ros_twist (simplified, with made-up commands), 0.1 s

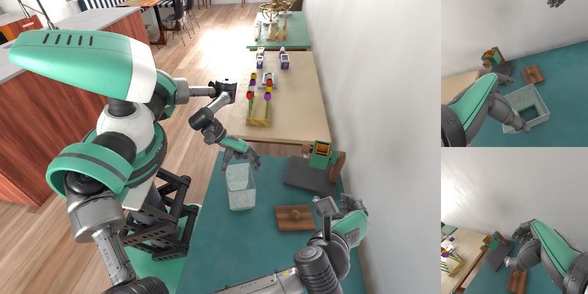R 641 -168 1047, -14 87 -47, 99 15 -1, 46, tips 15 16 125, 21 77 125, 4 77 125, -12 78 122, -28 80 109. L 409 3 931, 8 -28 -96, -97 -26 0, 96, tips 16 12 123, 24 -106 124, 6 -106 126, -10 -40 66, -22 -39 60. Base. Camera 466 -488 1512, -17 71 -69, 98 16 -8

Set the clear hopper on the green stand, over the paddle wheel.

right_twist: {linear: {x: 0.000, y: 0.000, z: 0.000}, angular: {x: 0.00, y: 0.00, z: 0.00}}
right_gripper: {position: 0.046}
right_thumb: {thumb_x: 0.000, thumb_y: 0.000, thumb_z: 0.000}
right_index: {index_x: 0.000, index_y: 0.000, index_z: 0.000}
right_middle: {middle_x: 0.000, middle_y: 0.000, middle_z: 0.000}
right_ring: {ring_x: 0.000, ring_y: 0.000, ring_z: 0.000}
right_little: {little_x: 0.000, little_y: 0.000, little_z: 0.000}
left_twist: {linear: {x: -0.009, y: -0.003, z: -0.053}, angular: {x: 0.00, y: 0.00, z: 0.00}}
left_gripper: {position: 0.096}
left_thumb: {thumb_x: 0.000, thumb_y: 0.000, thumb_z: 0.000}
left_index: {index_x: 0.000, index_y: 0.000, index_z: 0.000}
left_middle: {middle_x: 0.000, middle_y: 0.000, middle_z: 0.000}
left_ring: {ring_x: 0.000, ring_y: 0.000, ring_z: 0.000}
left_little: {little_x: 0.000, little_y: 0.000, little_z: 0.000}
cmd_vel: {linear: {x: 0.000, y: 0.000}, angular: {z: 0.00}}
